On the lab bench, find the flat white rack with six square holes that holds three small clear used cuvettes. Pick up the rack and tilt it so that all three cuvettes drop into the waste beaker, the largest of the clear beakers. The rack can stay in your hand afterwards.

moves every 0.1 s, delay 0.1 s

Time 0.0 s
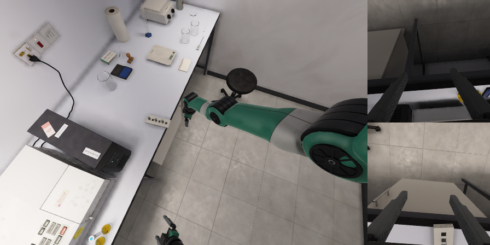C569 R509710340500600500463500407080e535606305 L471710195455588518463500407080e546622165

hold
R496500501501500502500 L497497501
R491500503502500505500 L493492503
R479499506505501511500 L485481506501500503500
R467497510508501517500 L478467509502500505500
R455489510510501523500 L473454511504500509500
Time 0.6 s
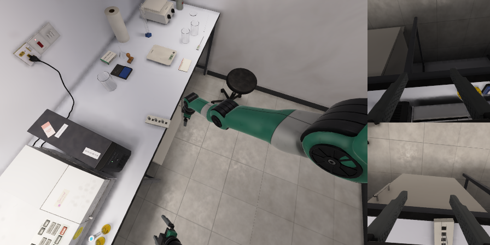C569 R503710341490599505462501407080e537610301 L467704197453586519463500407080e546622165

R448479508511500527500 L473445511505500511500
R446467504511499528500 L475440510505500512500
R447457498510498527500 L477437509505500513500
R450451494509497525500 L477436509505500513500
R454449491508496523500 L478436509506500514500
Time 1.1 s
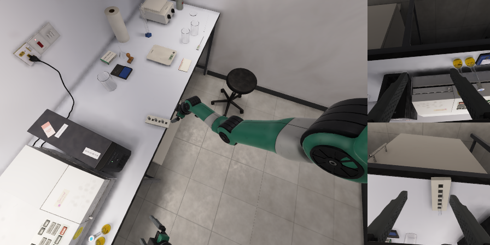C569 R481697343455587518463500407080e545618289 L457680201440576524463500407080e549621164

R462455490506496518500 L477435509506500515500
R472465492505497514500 L477435509506500515500
R483478494 L479435508506500516500
R492488498 L481434507506500516500
R497495499500500502500 L487434505506500515500
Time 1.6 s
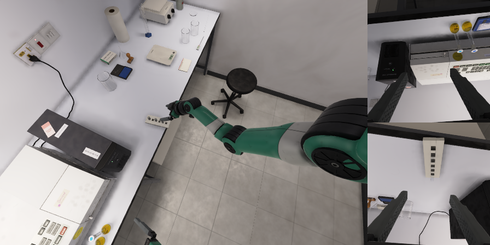C569 R470683340439576522467500406080e548621283 L448652204425559530463500407080e550621163

L494436503506500514500
L501446500505500511500
L505460498503500508500
L505475498
hold
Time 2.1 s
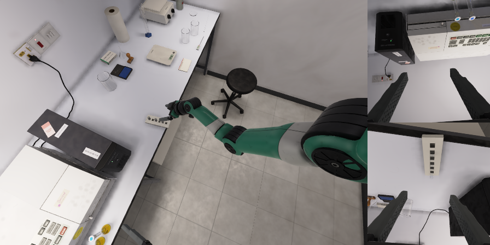C569 R470683340438576522467500406080e548621283 L447631204418546533463500407080e552620162

L501496500
L500499500
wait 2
R500501500 L500501500
R500505500e500504500 L500505500e501504500
R500512500e500512500 L500512500e501511500
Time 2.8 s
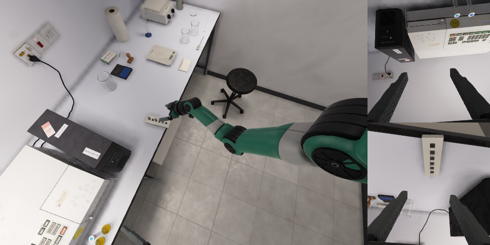C569 R470683340438576522467500406080e548621283 L447631204417546533463500407080e553620162

R500520500e500520500 L500520500e501520500
R500528500e500525500 L500527500e502524500
R500531500e499526501 L500531500e502526500
R500531500e499526501 L500531500e502526500
R500529500e500526500 L500529500e502526500
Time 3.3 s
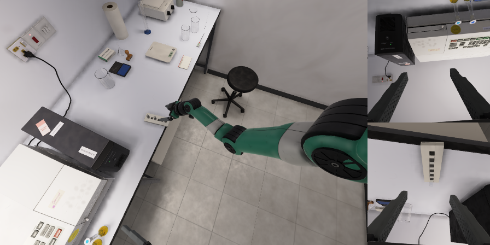C569 R469692339438576522466500406080e547627283 L446639204417546533463500407080e552626161

R500527500e500526500 L500527500e501526500
R500526500e500526500 L500526500e500526500
R500526500e500526500 L500526500e500526500
R500525500e500526500 L500525500e500526501
R500525500e500526500 L500525500e500526501
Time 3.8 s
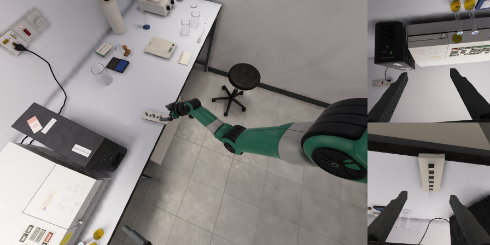C568 R472686343438576522466500406080e550622286 L449634208418546533462500407080e554621165

R500524500e501526499 L500524500e500526501
R500521500e501527499 L500521500e499527501
R500514500e502522498 L500514500e498522501
hold
hold
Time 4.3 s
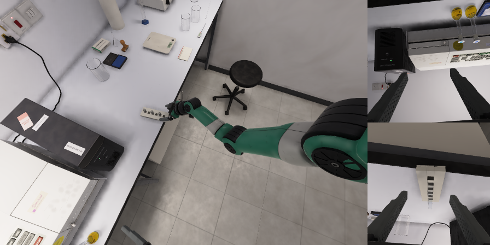C568 R469688341438576522466500406080e547626284 L446635206417546533463500407080e550625163

hold
R499501500
R496506501500498499500
R492512501499497497500
R489521502499495495500
R488526502498494494500
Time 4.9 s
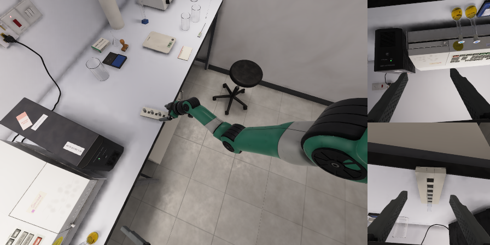C569 R464695337440577520469500405080e541627283 L443639201417546533463500407080e548628159

R490528502498494494500
R492525501499496494500
R496519501 L500500500
R498513500
hold
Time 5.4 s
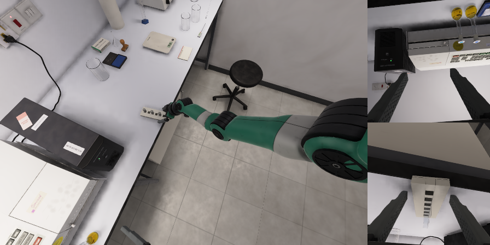C569 R461704337444582515474501403080e532621292 L443639201417546533463500407080e548628159

R500503500
hold
R500501500499500500460
R500500500500500500460
R500500500500500500460
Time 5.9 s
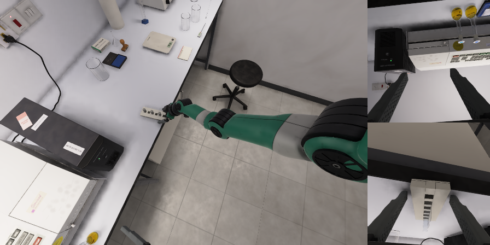C569 R461705338444582515474500403075e531620293 L443639201417546533463500407080e548628159

R500500500500500500460
R500500500500500500460
R500500500500500500490
R500500500500500500490
R500497500500500500490
R499493500
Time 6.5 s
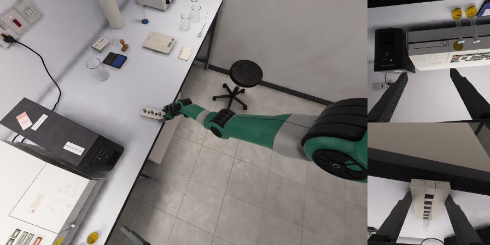C569 R461705338444582515474500403060e531620292 L443639201417546533463500407080e548628159

R497482501
R495473501
R494470501
R494475501
R496484501
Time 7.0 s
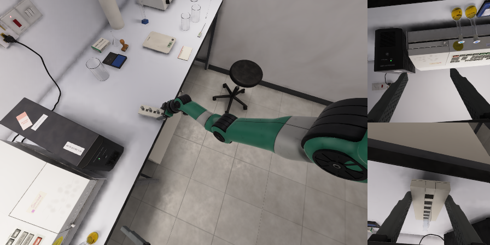C569 R459696338445582515474501403060e534623289 L443639201417546533463500407080e548628159

hold
hold
hold
hold
B502500500
B508500500
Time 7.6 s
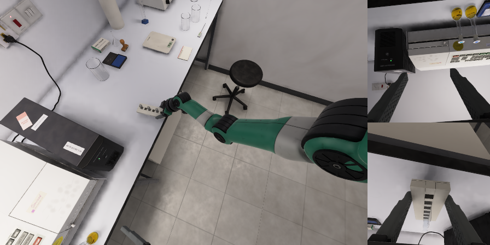C569 R459694338444582515474500403060e534623288 L443639201417546533463500407080e548628159

B517500500
R498499501 B527501500
B536501500
B544501500
B551501500
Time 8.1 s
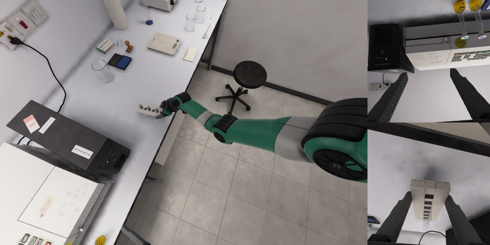C568 R459691342444582515474500403060e534620292 L443636206417546533463500407080e548625163

B557502500
B563502501
B567502501
B569501500
B571501500
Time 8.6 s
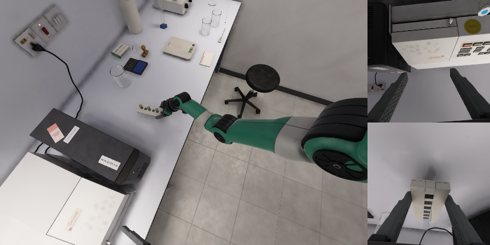C569 R455689343444582515475500403060e531619294 L440634207417546533463500407080e545624165

B571502500
B571502500
B569502500
B565501501
B560501501
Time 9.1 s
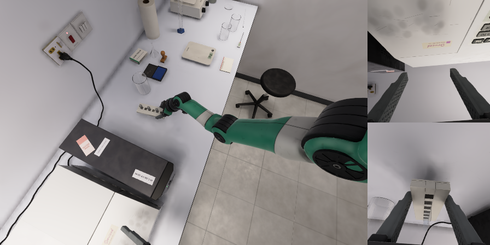C569 R459694343444582516473500404060e535623292 L443639206418546534462500408080e547628163

B555501500
B549502500
B542501500
B533501500
B524501500
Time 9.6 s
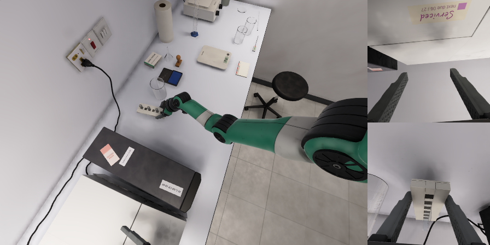C569 R461691342445582516473501404060e536620291 L444636206418546534462500408080e549625162

B515501500
hold
hold
hold
hold
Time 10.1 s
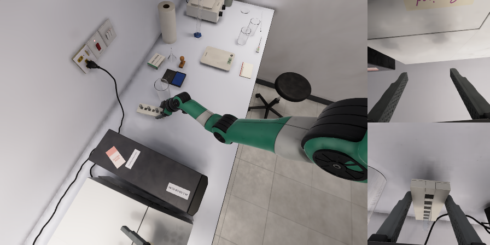C569 R463691339444582515474500403060e538620289 L447636202417546533463500407080e552625160

hold
hold
R499500502503500499500
R497501506507500498500
R494502510514499497500
R490502515521498496500
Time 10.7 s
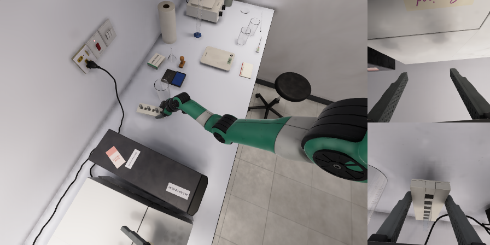C569 R462691340446582519474505403060e537620289 L447636202417546533463500407080e552625160

R486499520530496495500
R483496523536494496500
R481491522537491498500
R482487520535487500500
R481483516533483502500
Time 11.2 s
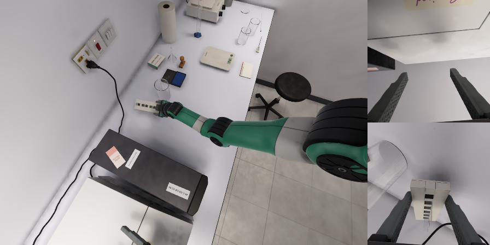C569 R457690349448570549483548414060e532619286 L447636202417546533463500407080e552625160

R480481513531476504500
R480478509527473505500
R484481505520475504500
R489485502513480503500
R493488499508483501500
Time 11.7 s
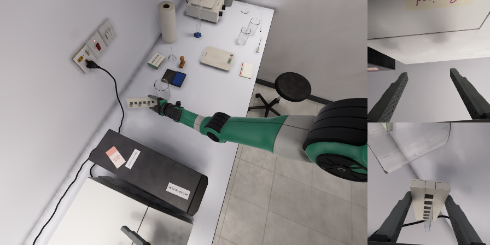C569 R450683354429547553502576435060e531616291 L447636203417546533463500407080e552625160

R494489498506484501500
R495490498505485500500
R495486498506482500500
R496481497508476498500
R499477496510470496500
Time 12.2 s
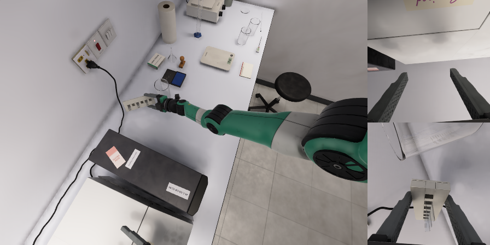C569 R447678353417541539516583446060e531614296 L447636202417546533463500407080e552625160

R504474497513465492500
R511472499515462489500
R519471504518462485500
R526470509521464482500
R533470516524466479500
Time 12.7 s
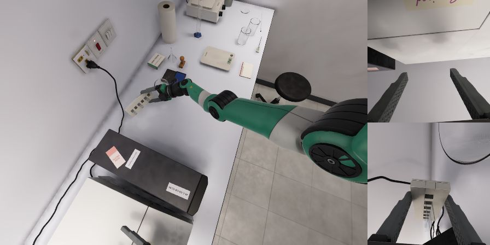C569 R450666352413550501549586482060e534606309 L447636203417546533463500407080e552625160

R538469522526469478500
R543466527528470478500
R547464529529472479500
R548464528529473481500
R546466525527475482500
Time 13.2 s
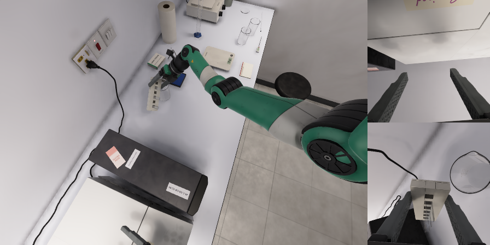C569 R467653362436577491569562539060e536601316 L447636203417546533463500407080e552625160

R540470521522479484500
R532474518518483486500
R523481513513488490500
R514486509509492493500
hold
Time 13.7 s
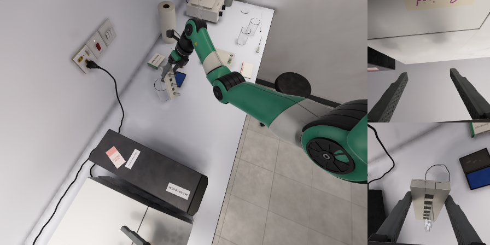C569 R482642370455589501564532569060e537599318 L447636203417546533463500407080e552625160

R502496502
hold
hold
R496499502501499501500
R492497504502499504500
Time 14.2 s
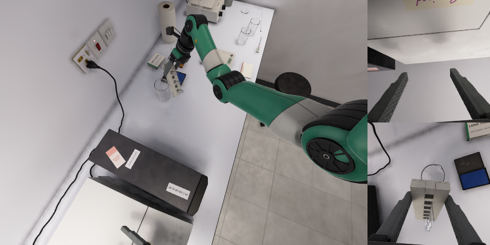C569 R483641371457590502563528572060e536598318 L447636203417546533463500407080e552625160

R483495509504500508500
R475494513506500511500
R469494517508500514500
R465495519509499515500
R465497519509500516500
